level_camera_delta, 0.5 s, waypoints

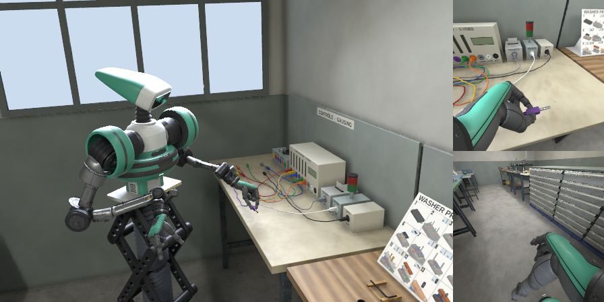R -242 759 1231, 50 80 -32, -55 1 -84, 72, tips 15 -12 123, 15 106 124, 6 43 74, -10 40 66, -22 39 60. L 91 776 1597, 18 81 -56, -95 0 -31, 1, tips 15 -34 124, 16 -57 125, 7 -44 64, -10 -42 57, -22 -42 51. Base. Camera 850, -1 30 95, 100 5 0

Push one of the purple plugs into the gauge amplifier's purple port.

R500500500500500500499t500500500i500500500m500500500r500500500l500500500 L542486593501458499499t503475490i505524489m500499499r500500500l500500500 B500500500
